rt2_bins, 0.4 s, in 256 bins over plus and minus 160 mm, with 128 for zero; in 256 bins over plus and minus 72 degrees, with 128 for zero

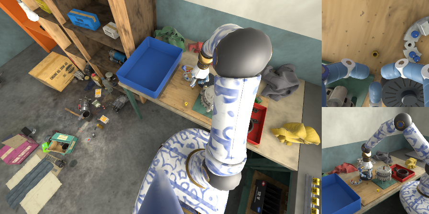R 480 203 80, 0 0 -100, 98 -18 0, 20, tips 0 -18 133, 15 8 132, -16 9 133. Base. Camera -8 179 710, 35 19 -91, 48 -88 0

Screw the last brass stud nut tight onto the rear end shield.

0 128 128 95 128 128 128 220 128 128 128 128 128 128 128 128 128 128 128 128
